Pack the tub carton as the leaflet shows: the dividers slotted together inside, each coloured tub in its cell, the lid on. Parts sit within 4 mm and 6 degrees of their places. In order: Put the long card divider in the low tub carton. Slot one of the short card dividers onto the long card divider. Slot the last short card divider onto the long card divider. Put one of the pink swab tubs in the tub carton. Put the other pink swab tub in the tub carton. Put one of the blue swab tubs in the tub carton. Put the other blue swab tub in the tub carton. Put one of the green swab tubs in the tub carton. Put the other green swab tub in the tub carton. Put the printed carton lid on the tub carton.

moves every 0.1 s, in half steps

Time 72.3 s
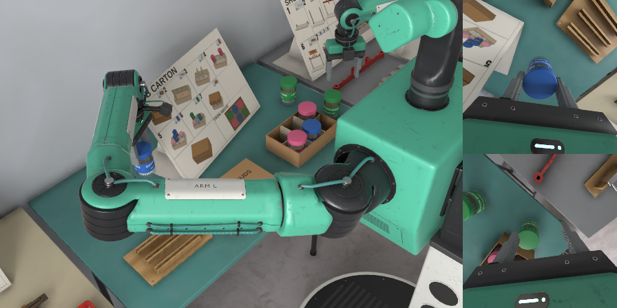C543 R574730575500600500599500511078e666657576 L431715480500600500472500404055e440659387

L615484520498492499500e501482523
L612488535501492498500e500486543
L607494549501492498500e500484563
L603496555500492500500
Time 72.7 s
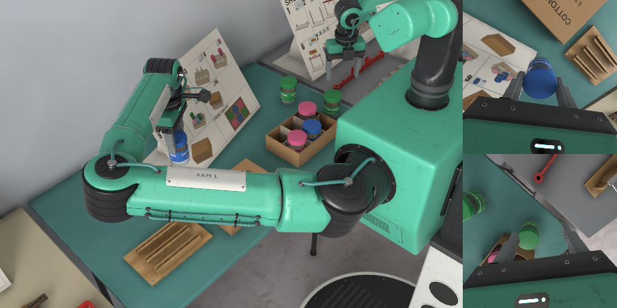C543 R574730575500600500599500511078e665657576 L454713488500600500478500402055e440655394

L600498559498492499500
L599498560501492498500
L599498560501492498500
L599498558500492500500e519484593
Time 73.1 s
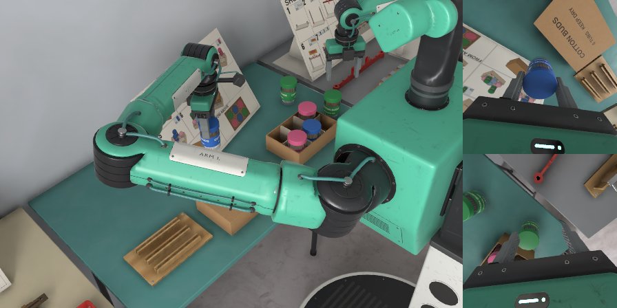C543 R574730575500600500599500511078e665657576 L474713501500600500484500401055e442652412

L599498558500492500500e525482595
L599498560501492498500e530486595
L599498560501492498500
L598498559502492501500
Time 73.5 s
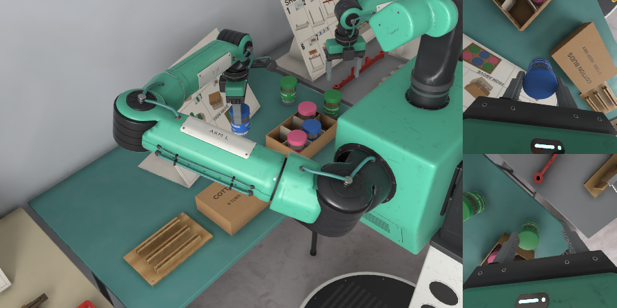C543 R574730575500600500599500511078e665657576 L495713514500600499490499401055e448649432

L599498558502492501500
L599496558501492498500
L596498558501492498500e557494587
L594500557501492498500e564494587
